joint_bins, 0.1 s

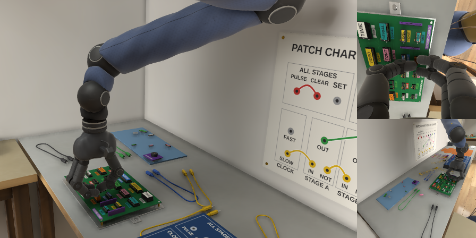R joints 79 55 -120 136 -65 -32 28, 403 -279 42, 0 0 -100, -74 67 0, 0, tips 0 -11 157, 15 9 159, -15 9 159. Torso joints 839. Camera -346 -635 507, 94 18 -30, 20 -98 4

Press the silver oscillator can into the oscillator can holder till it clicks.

128 128 128 128 128 128 128 22 128 128 128 128 128 128 128 128 128 128
